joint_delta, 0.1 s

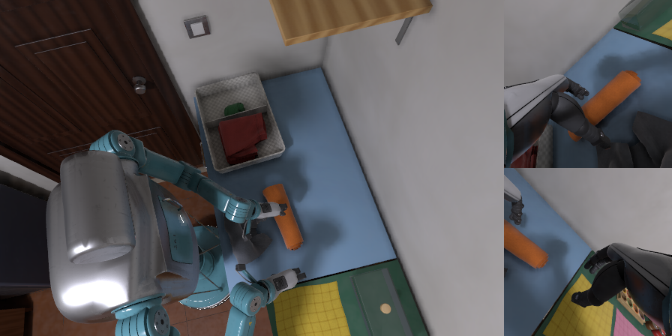R joints 18 51 -30 139 21 -85 52, 406 -237 993, 11 0 -99, 99 0 11, 56, tips 15 11 124, 21 82 125, 4 82 125. L joints 27 -1 -50 102 -10 -95 49, 429 -13 914, -3 0 -100, -100 -1 3, 95, tips 15 9 124, 21 -100 126, 4 -102 125. Torso joints 383. Base. Camera 363 -256 2044, 5 37 -93, 95 -32 -7

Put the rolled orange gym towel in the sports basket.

R499500500500500501500501t500500500i500500500m500500500 L524497511441512545502500t500500500i500498500m500500500 B500500500
